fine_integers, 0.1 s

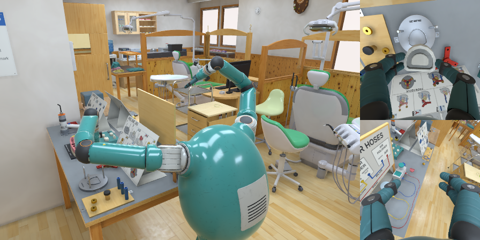R 437 -210 502, 83 5 -56, 26 -92 31, 81, tips 0 -50 146, 12 48 147, -12 48 147. L 539 369 167, 10 -1 -100, 97 -23 10, 61, tips 0 39 145, 12 -37 147, -12 -40 147. Base. Camera -671 727 801, 74 -57 -35, -61 -79 -1
43680,-21043,50181,25862,5693,13909,8091,0,-4957,14576,1152,4844,14695,-1151,4844,14695,53929,36932,16732,24097,19041,1116,6073,0,3938,14528,1152,-3728,14658,-1152,-3963,14658,0,0,0

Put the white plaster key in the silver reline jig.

43680,-21069,50182,25862,5689,13884,8097,0,-4966,14572,1151,4797,14684,-1151,4797,14684,54832,38200,13955,23370,20737,419,4577,0,2509,14326,1152,-2754,14548,-1152,-2738,14521,-9,-19,1
